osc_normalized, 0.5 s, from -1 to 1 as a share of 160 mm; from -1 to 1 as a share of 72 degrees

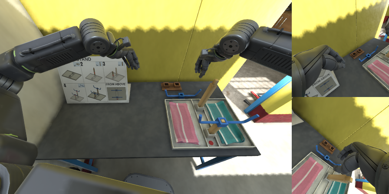R 575 -150 294, -9 -1 -100, 97 21 -9, 26, tips 13 20 105, 18 59 105, 3 59 105, -11 59 102, -23 61 92. L 523 131 326, 1 -43 -90, -100 -2 0, 0, tips 13 -37 105, 18 -45 106, 4 -42 105, -11 -42 102, -23 -44 92. Base. Camera 130 14 609, 63 12 -77, 19 -98 0

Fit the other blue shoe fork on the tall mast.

[0.389, 0.325, -0.408, 0.005, -0.027, -0.007, 0.36, 0.000, 0.000, 0.000, 0.000, 0.000, 0.000, 0.000, 0.000, 0.000, 0.000, 0.000, 0.000, 0.000, 0.000, 0.000, 0.000, 0.005, 0.000, 0.000, 0.000, 0.000, 1.00, 0.000, 0.000, 0.000, 0.000, 0.000, 0.000, 0.000, 0.000, 0.000, 0.000, 0.000, 0.000, 0.000, 0.000, 0.000, 0.000, 0.000, 0.000]
